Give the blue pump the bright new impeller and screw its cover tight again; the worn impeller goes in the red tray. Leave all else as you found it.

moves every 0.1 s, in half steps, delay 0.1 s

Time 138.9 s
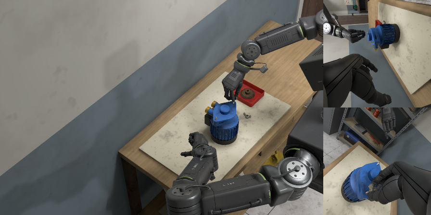C546 R550854600500600500426500433008t513526605i520546605m505547605r492536547l482535543e636787622 L505850537435563542447500416039t513497605i512425606m505464562r491466555l482467550e502787436

R503510497
hold
R501504499
hold
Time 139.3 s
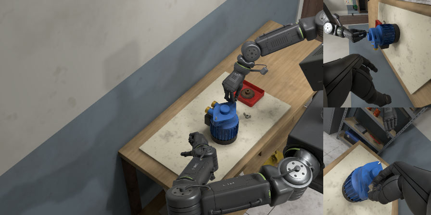C546 R550856599500600500426500433008t513526605i520546605m505547605r492536547l482535543e635788622 L505850537435563542447500416039t513497605i512425606m505464562r491466555l482467550e502787436

R501504499
hold
R501504499
R501504499
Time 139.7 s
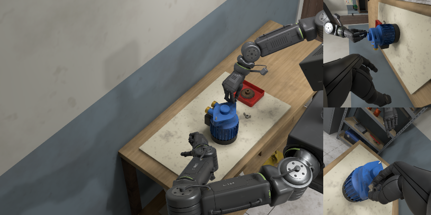C546 R550856600500600500426500433008t513526605i520546605m505547605r492536547l482535543e635788622 L505850537435563542447500415039t513497605i512425606m505464562r491466555l482467550e502787436

R501506499
R503508497
R503510497e492498500
hold
